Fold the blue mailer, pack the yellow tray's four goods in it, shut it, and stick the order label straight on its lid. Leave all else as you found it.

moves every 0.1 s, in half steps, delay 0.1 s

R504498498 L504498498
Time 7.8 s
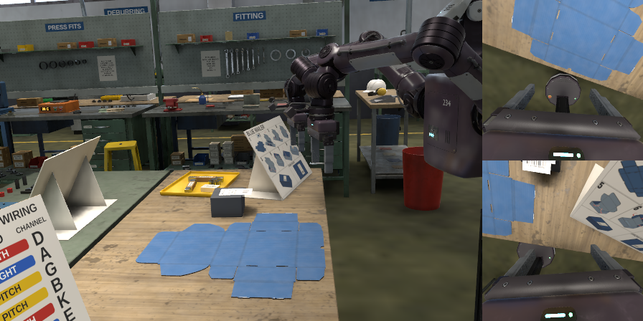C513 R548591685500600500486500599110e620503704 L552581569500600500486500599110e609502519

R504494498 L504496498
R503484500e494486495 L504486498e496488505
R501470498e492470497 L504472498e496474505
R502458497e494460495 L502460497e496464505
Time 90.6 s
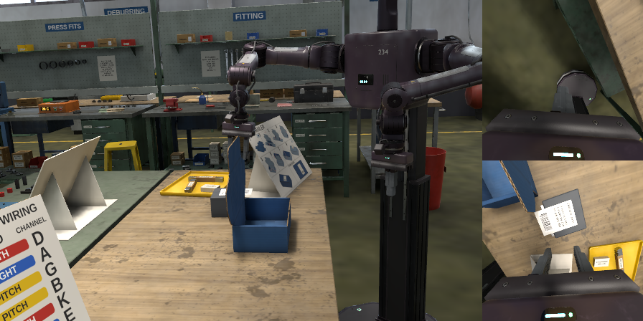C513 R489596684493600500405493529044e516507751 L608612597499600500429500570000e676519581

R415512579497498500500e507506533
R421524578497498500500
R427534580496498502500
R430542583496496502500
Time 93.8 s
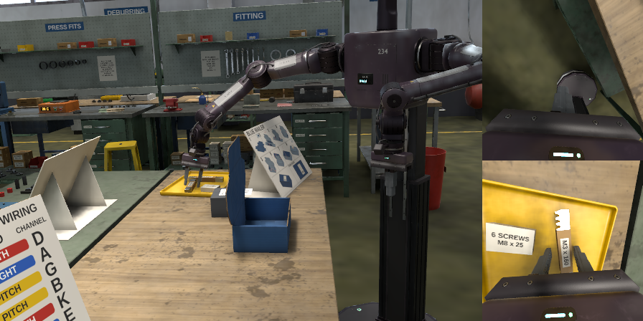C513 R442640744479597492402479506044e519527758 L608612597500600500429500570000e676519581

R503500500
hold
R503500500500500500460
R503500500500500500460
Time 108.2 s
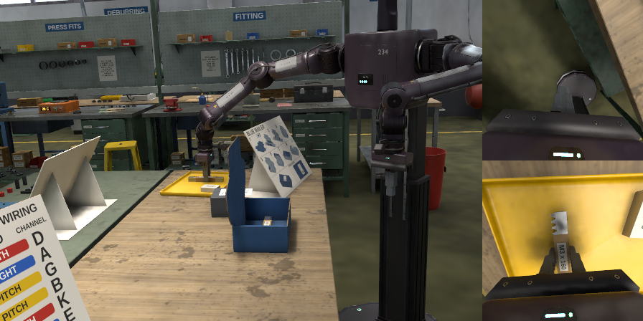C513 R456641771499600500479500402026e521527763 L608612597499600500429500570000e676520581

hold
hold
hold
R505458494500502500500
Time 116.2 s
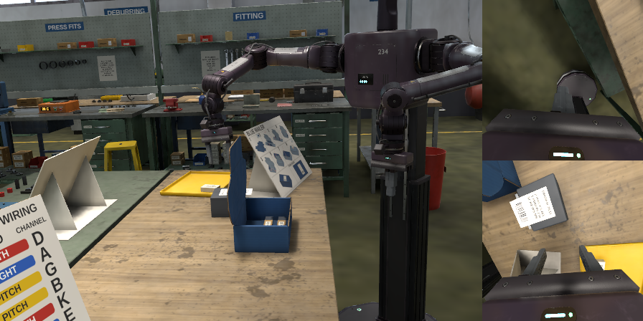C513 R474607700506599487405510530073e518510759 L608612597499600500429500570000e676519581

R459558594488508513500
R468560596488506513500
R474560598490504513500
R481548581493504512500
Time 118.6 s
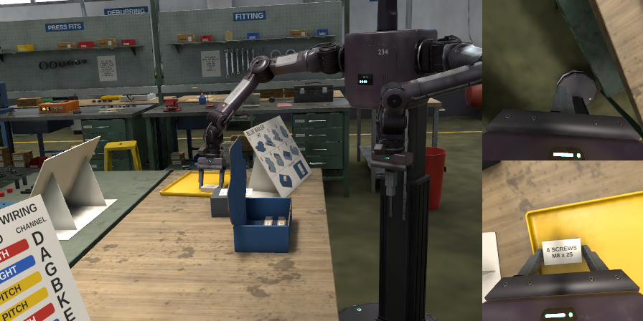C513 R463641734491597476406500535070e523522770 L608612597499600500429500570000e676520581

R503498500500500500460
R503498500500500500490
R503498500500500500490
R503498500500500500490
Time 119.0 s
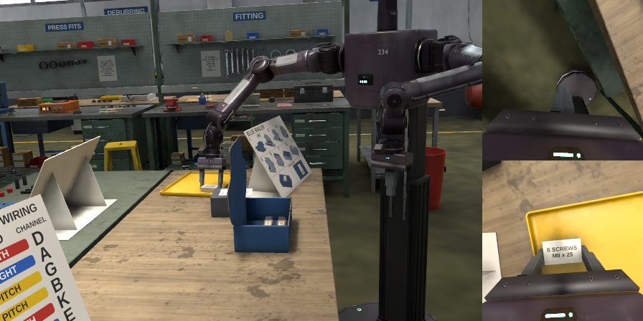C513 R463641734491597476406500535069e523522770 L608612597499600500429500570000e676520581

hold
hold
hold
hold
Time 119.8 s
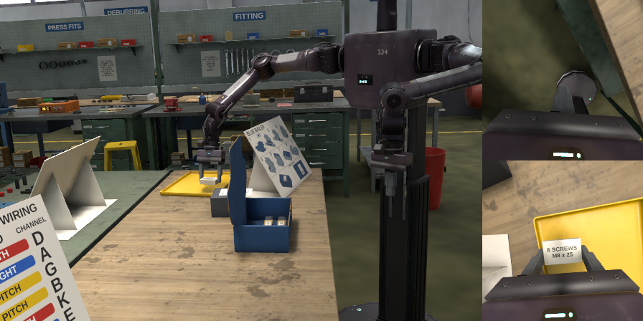C513 R463627731492597476407501537069e526518775 L608612597500600500429500570000e676520581

R519406429504512491500
R524408418504512491500
R531414413505510494500
R538418413504506495500
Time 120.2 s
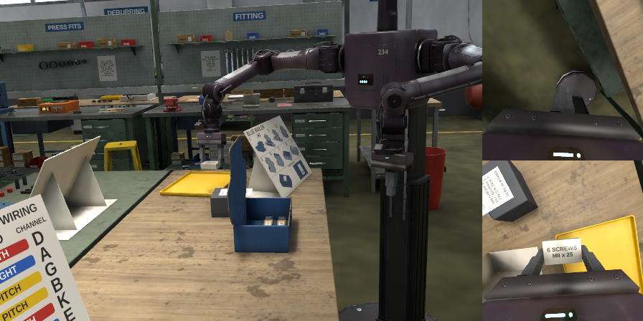C513 R468608714496598480411505545069e525515773 L608612597500600500429500570000e676520581

R549426415502504497500e483480467 Le496502499
R561438413503504500500e484480465
R572452414e485484464
R582468414500502500500
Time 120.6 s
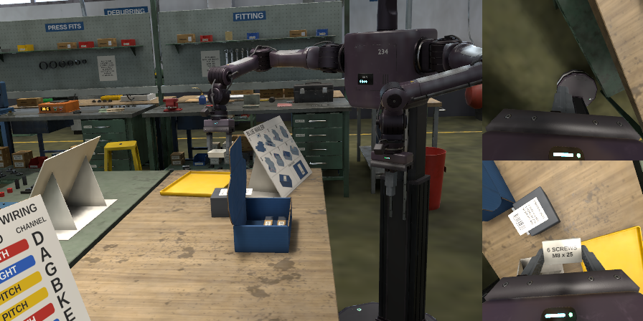C513 R480594694496598482412505547069e522511768 L608612597500600500429500570000e676520581

R590484418499502502500
R593496423498502503500
R594504426498502503500
R597514428498502503500
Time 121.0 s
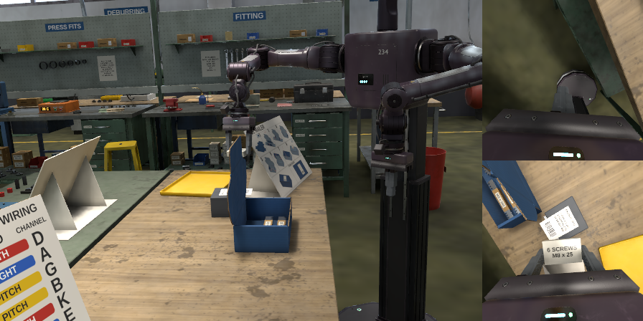C513 R500593676493598482413503549069e519510760 L608612597499600500429500570000e676520581

R597520428e481500436
R597526428496502502500e482502424
R596528430498502503500e487504415
R596532432498500503500e489514402
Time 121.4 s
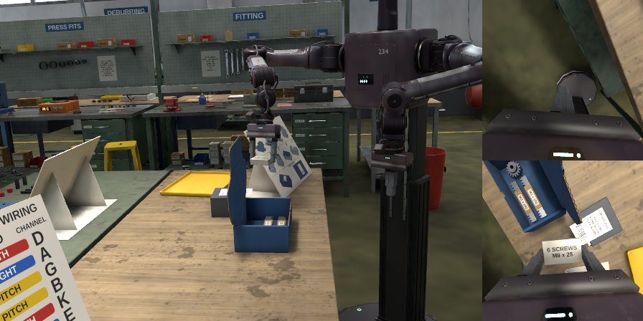C513 R521599660491598480414502550069e515511743 L608612597499600500429500570000e676520581

R593534433498500503500e494520398
R593536433496502502500e507522395
R593538433498502503500e514526388
R588538436498500503500e524528392
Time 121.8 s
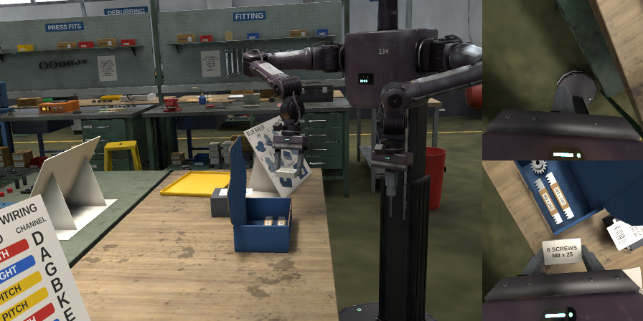C513 R541608644488597479414501551069e516516720 L608612597499600500429500570000e676520581

R566528452498500503500
R542516471
R521506488
hold
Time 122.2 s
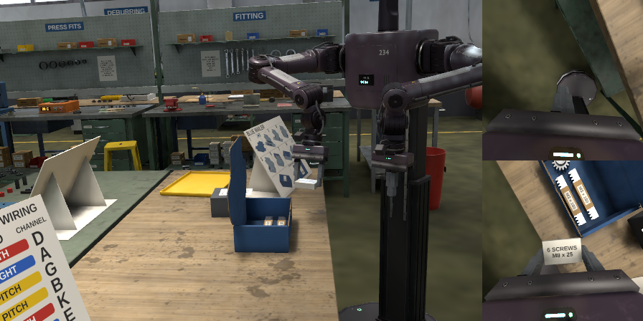C513 R552613635487597478414500551069e520520707 L608612597499600500429499570000e676520581

hold
hold
hold
hold
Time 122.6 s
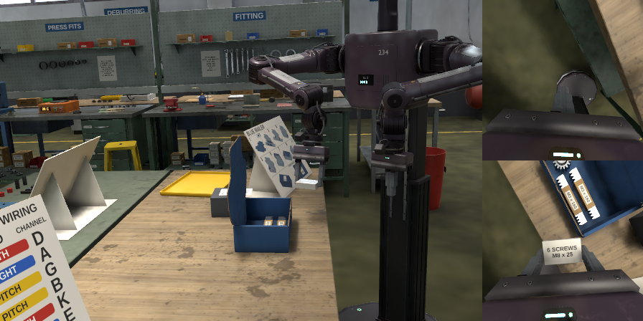C513 R552613636487597478414500551069e520520707 L608612597499600500429500570000e676520581

R498500503
R496500505
hold
hold
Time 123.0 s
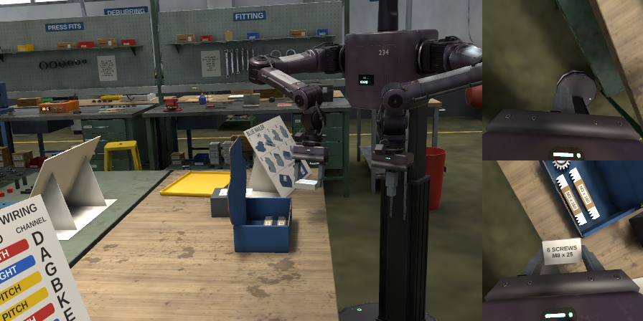C513 R551613636487597478414500551069e520520707 L608612597499600500429500570000e676520581

hold
hold
B501503496
B504509489
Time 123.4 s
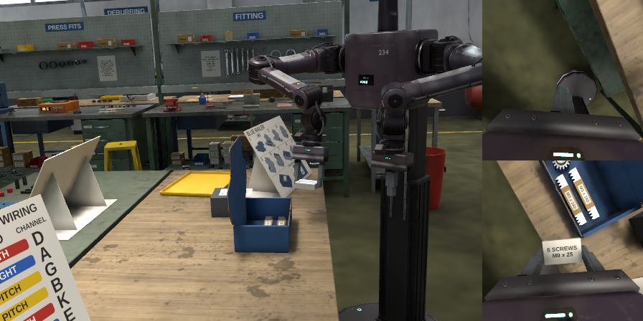C513 R551613636487597478414500552069e520520707 L608612597499600500429500571000e676520580

B508517480
B512524472
B515530464
B518536457
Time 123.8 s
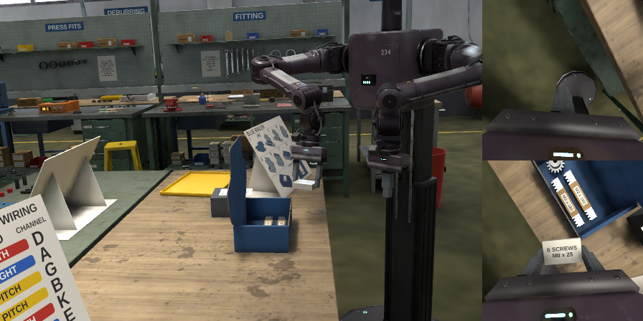C513 R549613634485597479419500559069e524520707 L602612590499600500435500576000e669520567

B521541450
B524546444
B527549439
B528552436
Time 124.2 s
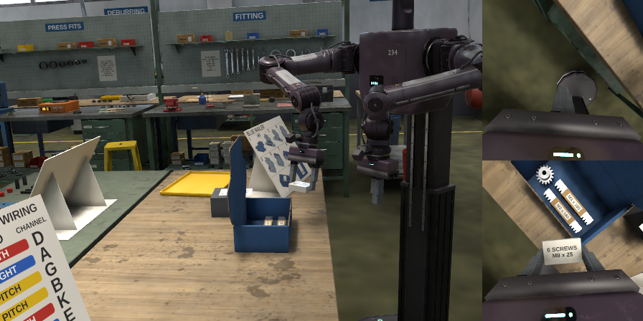C513 R544613629482597482430500572069e531520705 L589612576499600500449500586000e650520543

B529555433
B530557431
B532558429
B531557429
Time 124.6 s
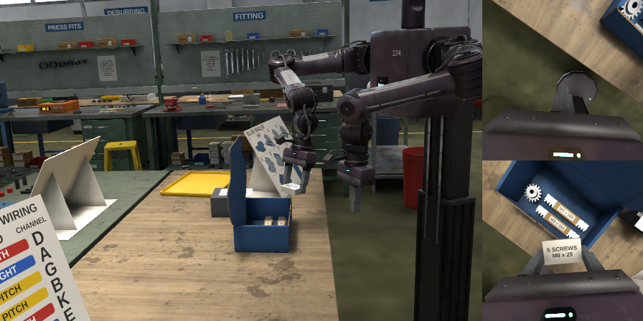C513 R536613623478597486447500585069e541520701 L569612563499600500469500595000e622520517

B530556431
B529554433
B528552436
B526548441
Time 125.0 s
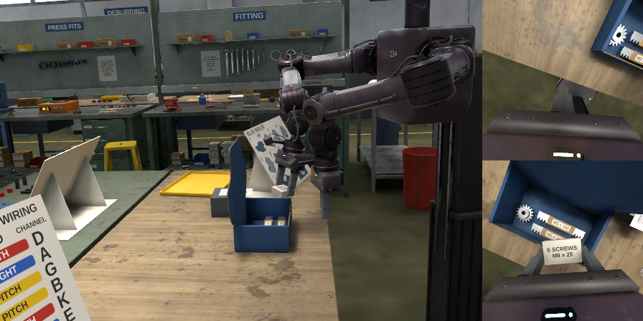C513 R528613620476597491466500594069e549520696 L547612554500600500490500599000e590520499

B524544446
B521540452
B517535457
B514529465
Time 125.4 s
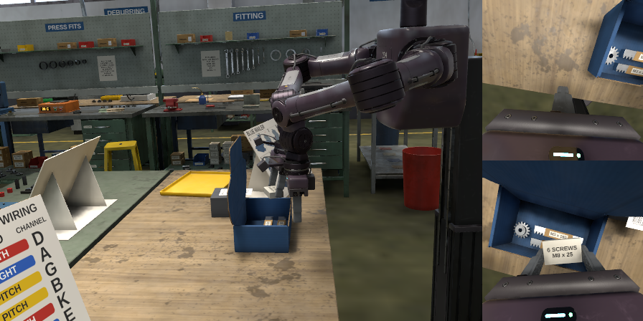C513 R521613619475597495481500598069e554520691 L530612551500600501505500600000e564520489

B511522473
B507515482
B504508490
hold
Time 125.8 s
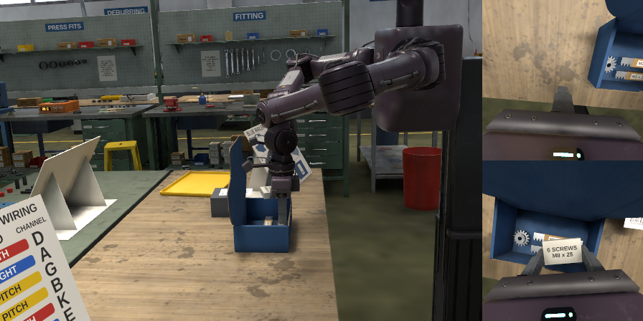C513 R519613619475597497487500599069e556520689 L524612550500600501511500599000e553520487

hold
R503498502
hold
hold
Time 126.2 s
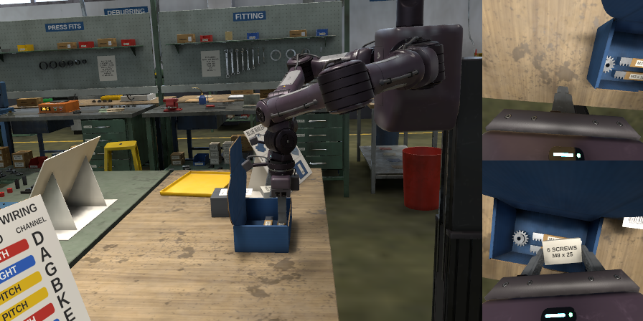C513 R519613620474597497487500599069e555520689 L524612551499600500511500599000e553520487

hold
hold
hold
hold
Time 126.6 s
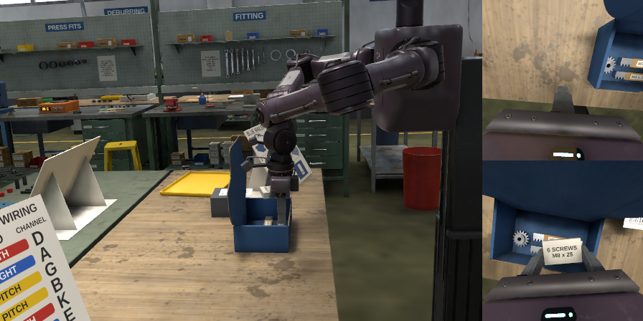C513 R519613619475597497487500599069e555520688 L524612550500600500511500599000e553520487

R473508510500516500500
R445522516500532500500
R445540516499534502500
R458554513499528502500
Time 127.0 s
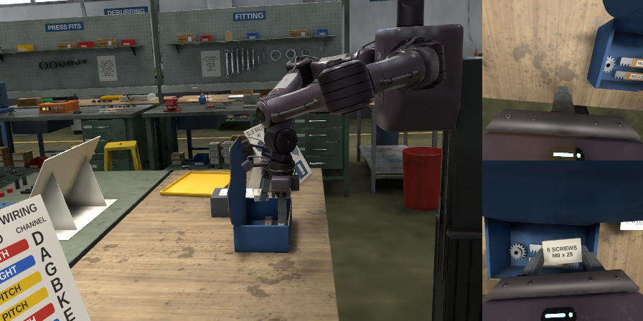C513 R510618622475597501506500600069e554524685 L524612550500600500511500599000e553520487

R477562508499516502500e493532472
R492566504500506503500e497534478
R500562503e499532482
R503554502
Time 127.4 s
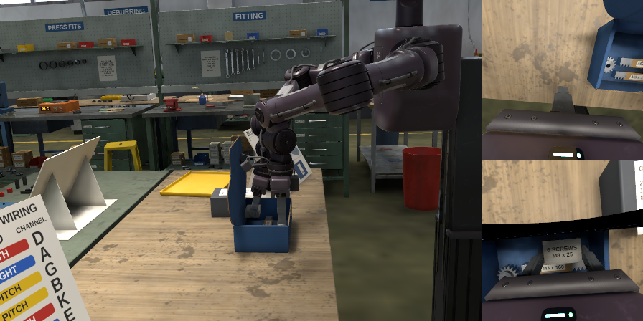C513 R506633623474597504513500599069e553531680 L524612550500600500511500599000e553520487

R502538501
R503526502
R504516501
R503510500500500500510
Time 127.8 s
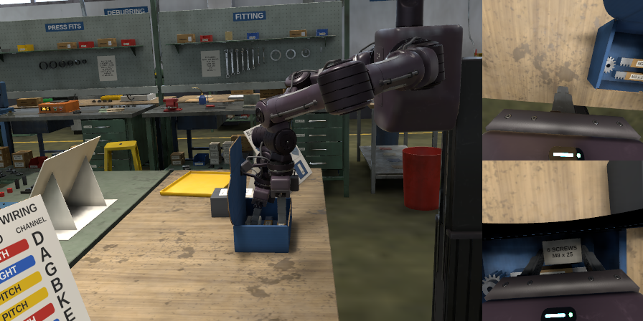C513 R506640623474596503513500599069e553535679 L524612550500600500511500599000e553520487

R502504501500500500507
hold
hold
hold
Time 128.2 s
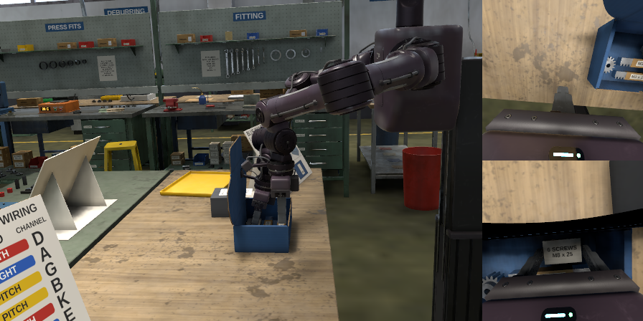C513 R506641623474597503513500599076e553535678 L524612550500600500511500599000e553520487

hold
hold
hold
R503450502 L459486501508500493500
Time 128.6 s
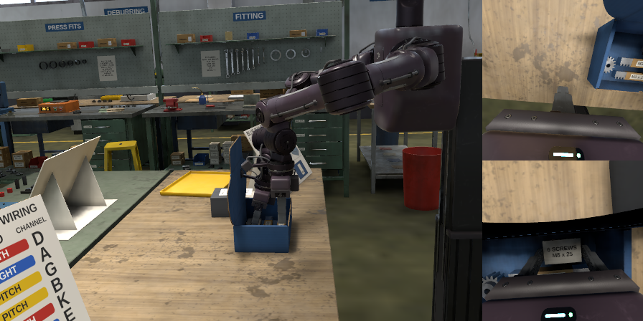C513 R506641623474597503513500599076e553535678 L524612550500600500511500599000e553520487

R504402501e496450519 L414472501515498486500e473472522
R505386496501498498500e492438514 L399466501519498484500e462454537
R510392487501492496460e492446507 L398468503519500484500e456466555
R525412461502482494460e488460486 L400470507518500483500e447474570
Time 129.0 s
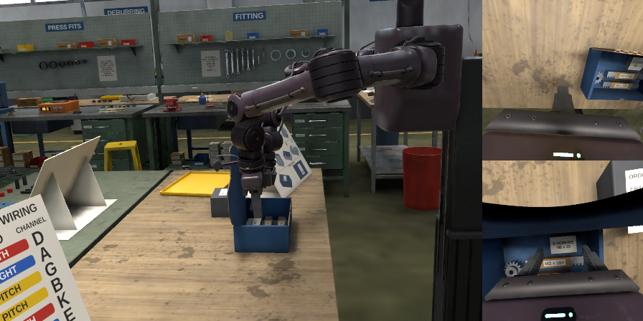C513 R507618621475597503510500599076e553524682 L502606550511598514510485598000e547513494

R537428441502474491460e483466467 L408472516516498485500e445478589
R523418450503468490500e484456468 L437480527518498486500e455486583
R499398472504468488460e489422472 L473492532517498488500e470502563
R488390486504468488460e496386469 L495498524510498493500
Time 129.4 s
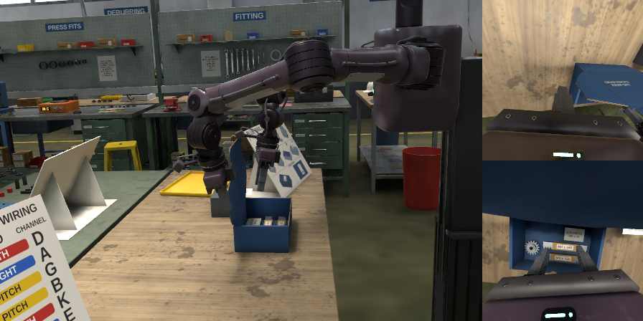C513 R510600611482598500488498599039e549511677 L488602556523594527506471596000e538510510

R485388494503468490461e509372469 L504500508
R481386496503468490500e516392469
R479388494504468488500e520406460
R471394496502468487500e523414447
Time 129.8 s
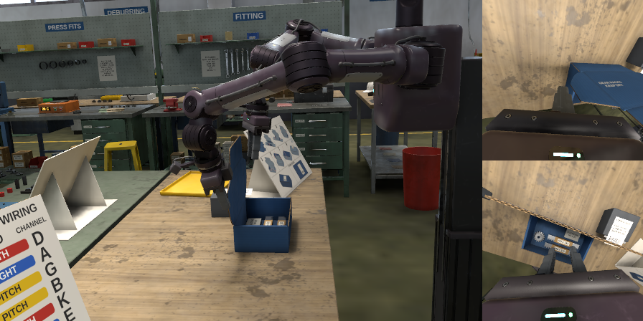C513 R505575610490600499463497593014e553486670 L488602557524593528506470595000e538511511

R461408498501468488500e519432439
R455450503503468490500e504470435
R455494506504472491500
R468514506502482494500
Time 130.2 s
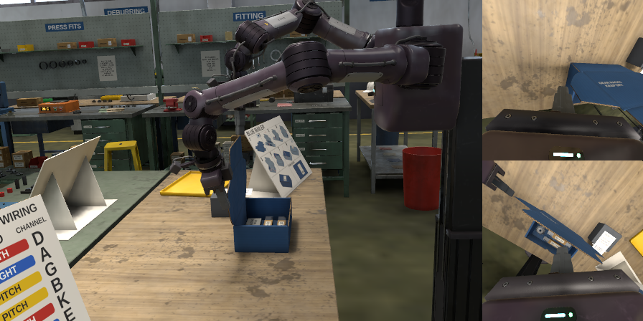C513 R495563610499600500442499582000e554477657 L488602557524593528506470595000e538511511

R482512504500492497500
R495506504
hold
hold
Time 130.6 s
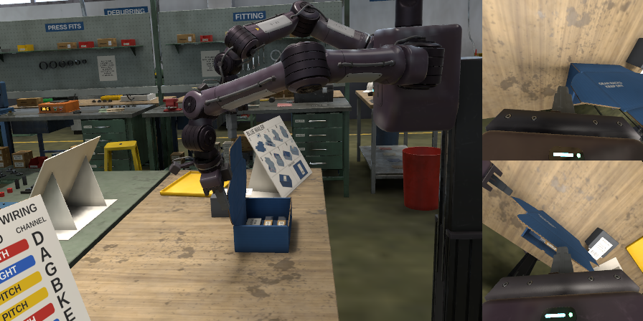C513 R492565610500600500439500579000e553479654 L487602557524593528506470595000e538510510

hold
hold
hold
R504502505 L502500504
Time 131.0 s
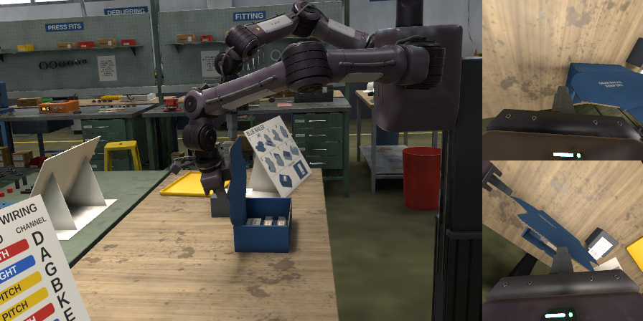C513 R492565610500600500439500580000e553479654 L487602556524593528505470595000e538510511

L504498505
hold
hold
hold
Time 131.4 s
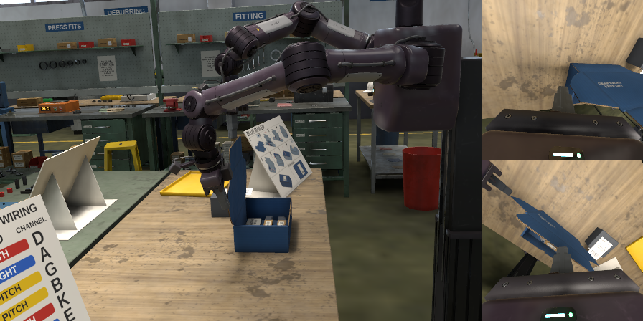C513 R492565610500600500439500580000e553479655 L487602557524593528506470595000e538511511

R506508502
R509516502
R507516500
R506512502
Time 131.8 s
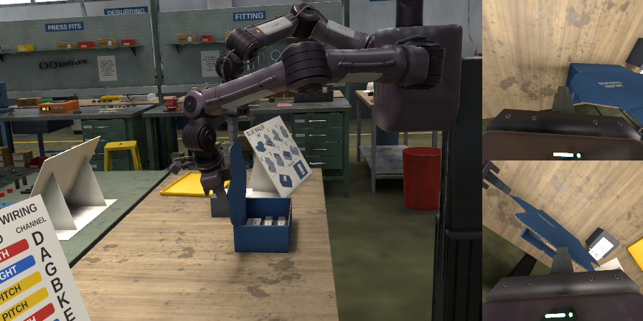C513 R493568610500600500439500580000e553480655 L487602557524593528505470595000e538511511

R509510502
R513514502
R519518502
R526522499500498500500
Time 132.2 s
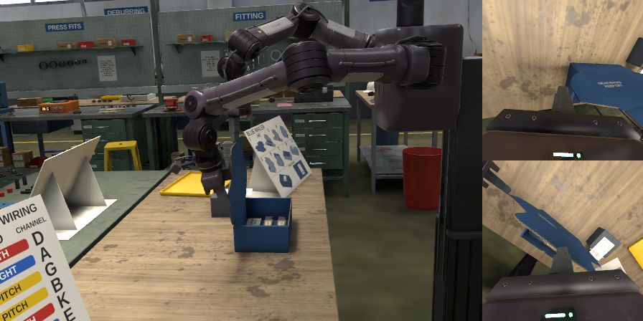C513 R495568610499600500440500580000e553480657 L488602557524593528506470595000e537511511

R531524499
R534528498
R537532498
R538534499
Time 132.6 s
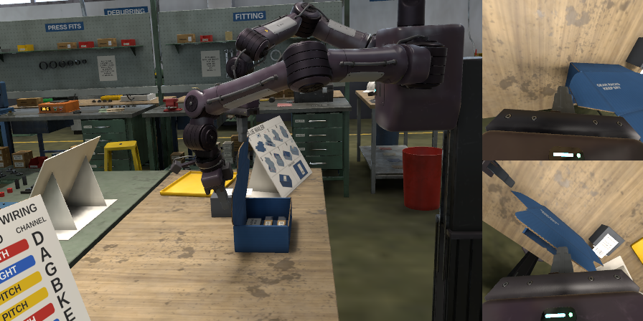C513 R502568609499600500439500579000e554480661 L488602557523593528506470595000e537511512

R537538498e497510510
R531542499
R530544497
R530544497
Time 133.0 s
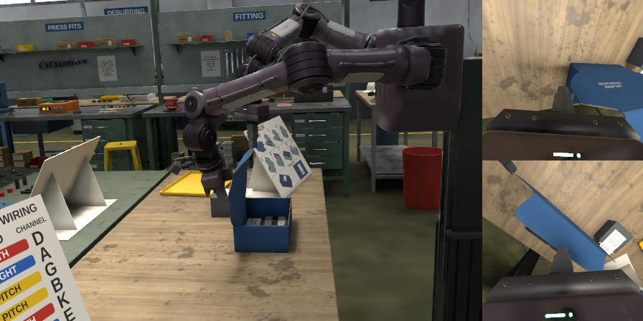C513 R509575608500600500439500579000e554481664 L487602557524593528505470595000e537511512

R526546499500500500500
R518550499
R504554501 L504498501
R493556502
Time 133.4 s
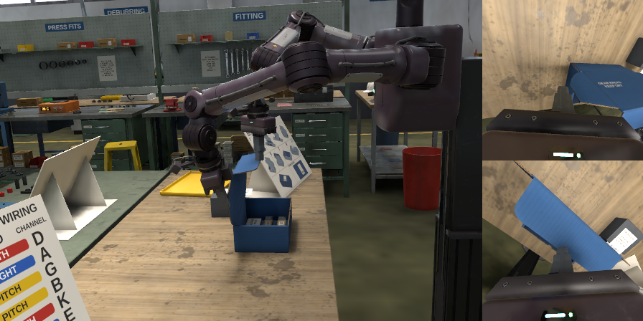C513 R512585607500600500439500579000e551487664 L488602557524593528506470595000e538511511

R484556505
R479552504e487528480
R488532503
hold
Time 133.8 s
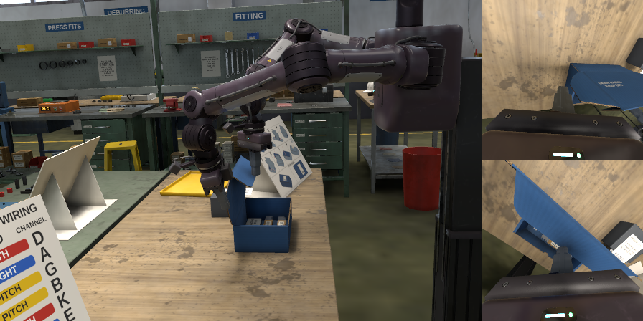C513 R508595608500600500439500579000e549492662 L487602557524593528505470595000e537511511

hold
hold
R502502501
R517496508
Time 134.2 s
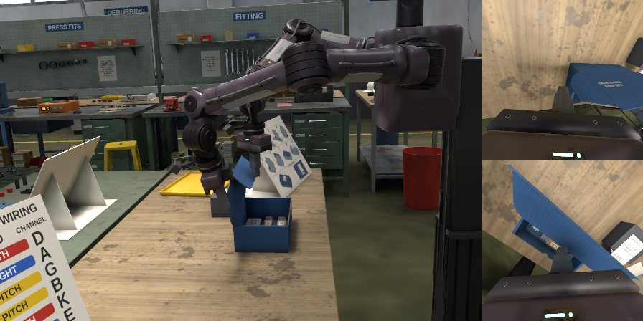C513 R508595608500600500439500579000e549492662 L488602557524593528506470595000e538511511

R554484521
R575476547
R561484581
R538494606497506498500e537490588
